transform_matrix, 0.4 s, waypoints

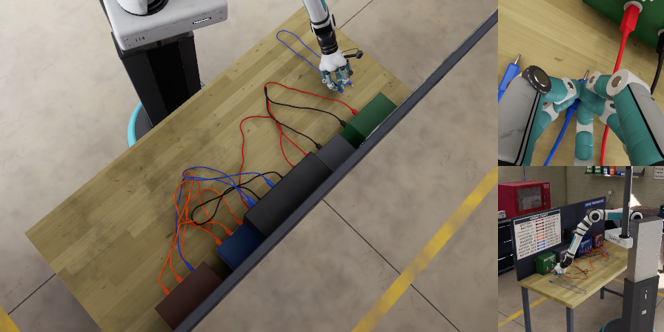R 352 591 50, 65 16 -75, 1 -98 -21, 5, tips 0 -11 142, 7 -4 140, 5 7 140, -4 12 143, -11 -8 143. Base. Camera 894 -44 1351, -27 15 -95, 37 93 4
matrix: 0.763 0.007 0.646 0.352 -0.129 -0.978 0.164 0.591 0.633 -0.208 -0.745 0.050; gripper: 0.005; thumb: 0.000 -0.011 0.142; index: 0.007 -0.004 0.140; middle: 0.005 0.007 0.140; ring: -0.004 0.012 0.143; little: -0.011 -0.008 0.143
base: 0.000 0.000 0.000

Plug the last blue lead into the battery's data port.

matrix: 0.789 0.034 0.613 0.400 -0.098 -0.979 0.180 0.557 0.607 -0.202 -0.769 0.094; gripper: 0.000; thumb: 0.000 -0.009 0.140; index: 0.004 -0.002 0.137; middle: 0.002 0.003 0.137; ring: -0.002 0.003 0.135; little: -0.004 -0.001 0.136
